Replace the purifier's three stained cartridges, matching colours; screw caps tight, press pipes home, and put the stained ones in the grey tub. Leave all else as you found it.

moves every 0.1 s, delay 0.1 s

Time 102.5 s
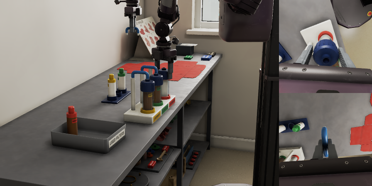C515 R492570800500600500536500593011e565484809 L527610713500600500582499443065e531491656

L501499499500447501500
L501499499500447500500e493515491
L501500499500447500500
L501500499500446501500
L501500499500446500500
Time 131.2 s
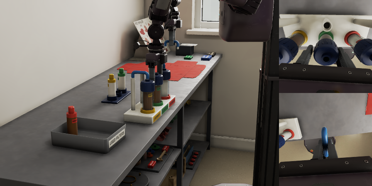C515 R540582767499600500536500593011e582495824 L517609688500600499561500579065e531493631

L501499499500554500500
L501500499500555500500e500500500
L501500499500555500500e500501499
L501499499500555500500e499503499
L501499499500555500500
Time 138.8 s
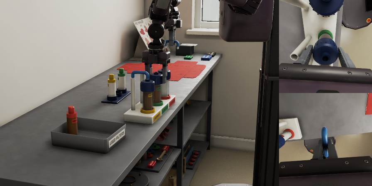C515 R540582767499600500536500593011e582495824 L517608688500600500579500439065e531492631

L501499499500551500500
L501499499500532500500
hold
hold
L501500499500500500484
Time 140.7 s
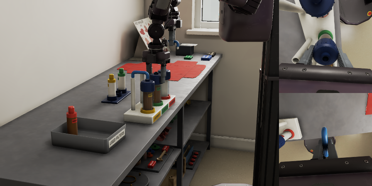C515 R540582767499600500536500593011e582495824 L517608688500600500593500462057e531495629

L501499499500445500500e498511492
L500499499500445500500
L500499499500445500500
L500499499500445500500
L500499498500445501500
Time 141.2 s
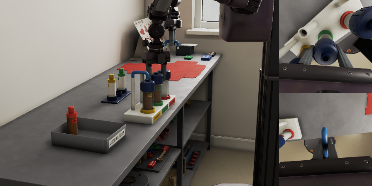C515 R540582767499600500536500593011e582495824 L517608688500600500579500561057e530503624

L500499498500445501500e499511496
L499499498500445500500
L499499498500445501500
L499499498500445501500
L499499498500445500500e499510499
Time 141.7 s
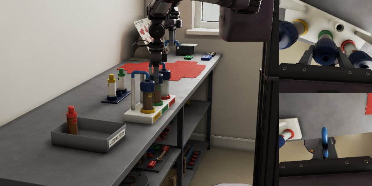C515 R540582767499600500536500593011e582495824 L518608688500600500487500599057e529510621

L499499497500445501500e500497501
L499499497500445501500
L499499497500444500500e500503500
L499499497500445500500e500496502
L500499497499445501500
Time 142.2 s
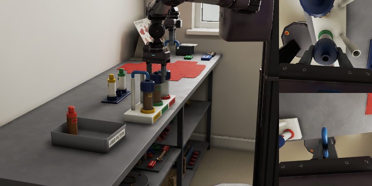C515 R540582767499600500536500593011e582495824 L517608689500600501407500538057e529510621

L500499497499445500500e499500502
L500499496500445500500e500498502
L500499496500445500500e500500502
L501499496500445500500e500498502
L501499497500445500500e500500500
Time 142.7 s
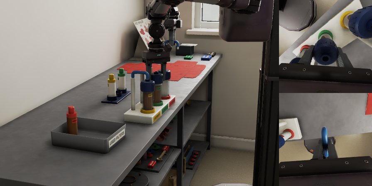C515 R540582767499600500536500593011e582495824 L517608689500600500421500439057e529510621

L501499497500449500510
L501499497500468500508
L501499497500489500500
hold
L501500499500504500500
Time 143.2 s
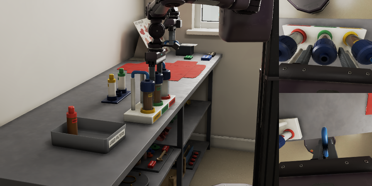C515 R540582767499600500536500593011e582495824 L517607688500600500460500408065e529512620

L501500500500524500500
L501499500500544500500e500489504
L501499500500553500500
L502499500500554500500
L502500499500554500500e500487506
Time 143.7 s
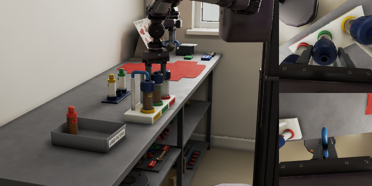C515 R540582767500600500536500593011e582495824 L517608688500600500408500461065e529507622

L501499499500555500500
L501499499500555500500
L501500499500554500500e501488506
L501500499500554500500
L501499500500554500500
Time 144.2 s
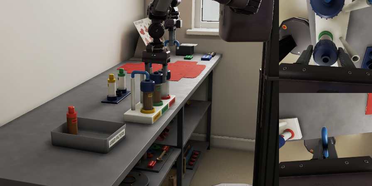C515 R540582767500600500536500593011e582495824 L517608688500600500420500560065e530500626

L501499500500554500500e501487509
L501499499500555500500
L501499499500555500500
L501500499500554500500e502488510
L501500499501554500500e502491506
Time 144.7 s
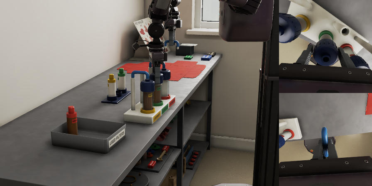C515 R540582767500600500536500593011e582495824 L517608688500600499511501599065e531493630

L501499499501555500500e501496502
L501499498500554500500e500501500
L501499499500554500500e500501501
L501499499500555500500e500500501
L501499499500555500500e499500501
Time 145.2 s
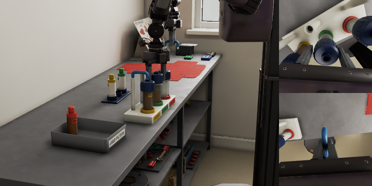C515 R540582767499600500536500593011e582495824 L517607688500600500592500540065e532491631

L501500499500554500500e498504499
L501500500500554500500
L501500499500555500500e500501500
L501499499500555500500
L501499499500554500500e500500501
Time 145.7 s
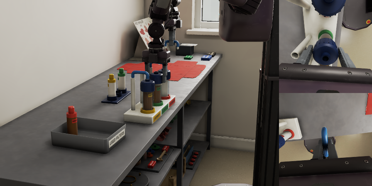C515 R540582767500600500536500593011e582495824 L517608688500600500581500441065e532491631

L500499499500550500500e499501500
L501500499500531500500
L501500499500511500500
hold
L501499499500500500484
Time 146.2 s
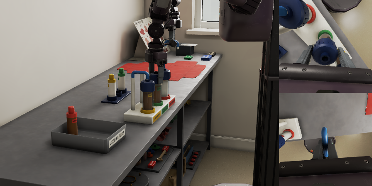C515 R540582767500600500536500593011e582495824 L517608688500600500544500410065e532491631

hold
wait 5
L501500498500500500491
hold
hold
L501498498500492500500
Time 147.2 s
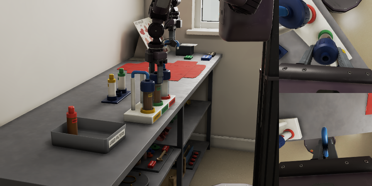C515 R540582767499600500536500593011e582495824 L517608688500600500544500410057e532491631

L501496498500482500500
L501495498500467500500
L501495498500454500500
L501495499500448500500
L501495499500447500500
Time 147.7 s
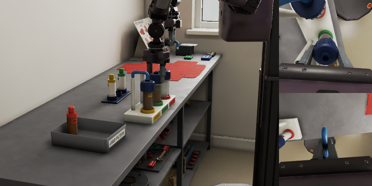C515 R540582767500600500536500593011e582495824 L517607688500600500585500448057e531496628

L501495499500447500500
L501495499500448500500e499509494
L500495499500448500500e499508495
L500495499500448500500e499510494
L500495499500448500500e499510494
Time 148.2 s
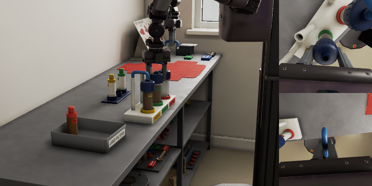C515 R540582767499600500536500593011e582495824 L517607688500600500590500544057e530503624

L500495499500447501500e499511495
L499495498500447501500e500508494
L499495498500448501500
L499495498500448501500
L499495498500447501500e500502499
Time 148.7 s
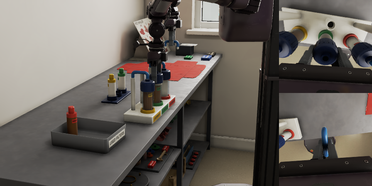C515 R540582767499600500536500593011e582495824 L518607688500600500512500599057e529509621

L499495498500447501500e500496502
L499495497500448501500e500500501
L499495497500448501500e500497502
L499495497500451501500e500496503
L500497497500470500500e500499502
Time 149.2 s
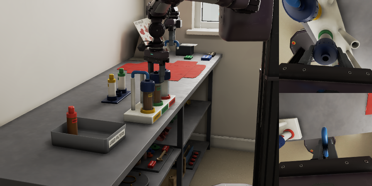C515 R540582767500600500536500593011e581495824 L517606688500600500423500564057e530508621

L501500499500490500500
hold
hold
L502493499
L502485499
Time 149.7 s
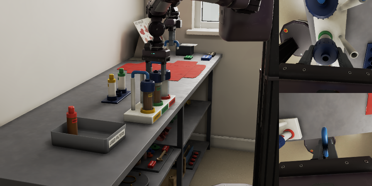C515 R540582767500600500536500593011e582495824 L517606688500600500413500550057e530507621

L501475499500503500500e505477500
L497468499500507500500e507470503
L483467501500514499500e505476505
L468473502500520499500e502482510
L457490502500520500500
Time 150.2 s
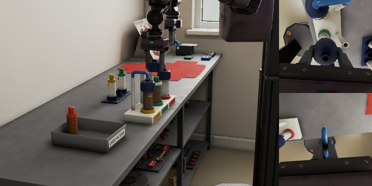C515 R540582767499600500536500593011e582495824 L512591688500600500422500563057e532495623

L451505502500518501500
L450511502500517501500
L451512502500517501500
L453518501500518501500
L458525502500519501500
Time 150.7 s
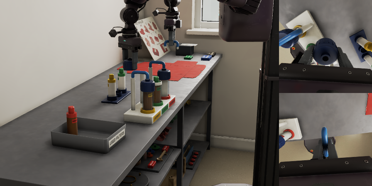C515 R540582767500600500536500593011e582495824 L485595690500600500448501586057e528499638

L469536501500519501500
L480545500500519501500
L491550499500518501500e495541518
L498552499501517501500e497542511
L502552498501516500500e499542512
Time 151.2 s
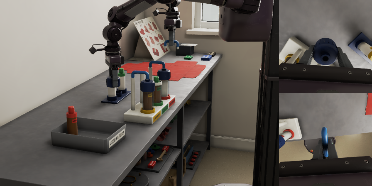C515 R540582767499600500536500593011e582495824 L471617692500600499481501598057e525517649

L503547499500515500500e502541515
L503537499500510501500e503534512
L502526499500506501500e504525510
L501518498e504517511
L502513499500501500500
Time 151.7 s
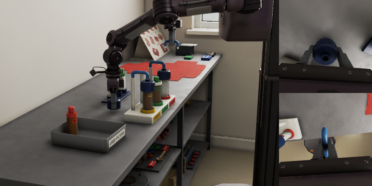C515 R540582767500600500536500593011e582495824 L472639691500600500502500600057e526532654

L502506499
hold
hold
L502501498500500500516
hold
hold
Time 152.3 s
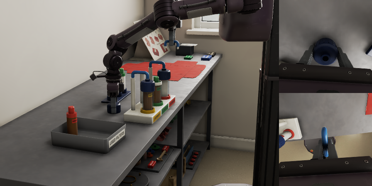C515 R540582767499600500536500593011e582495824 L472641691500600500502500600057e527533656

hold
hold
hold
hold
L502498500
L502495499
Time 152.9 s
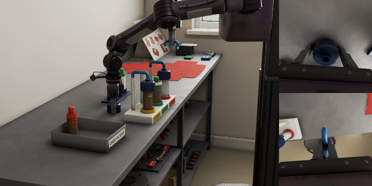C515 R540582767500600500536500593011e582495824 L472641691500600500502500600073e527533656

L501489499
L501481499
L501473499
L502467498500500502470
L501461499501500504500
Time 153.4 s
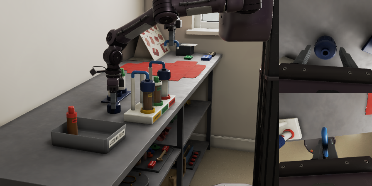C515 R540582767500600500536500593011e582495824 L471632691499600500502500600073e525525650

L500455499501501506500
L499451499500502508500
L502449499500502509500
L507449499501502510500
L518456498501502511500
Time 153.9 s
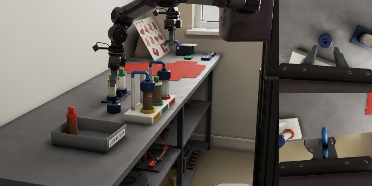C515 R540582767500600500536500593011e582495824 L472606691485599501505500600043e526507635

L532467497501501511500e511477471
L542479497501501511500e512482472
L548489496500502510500e510489478
L550495497500502509500e507493485
L550497497500502509500
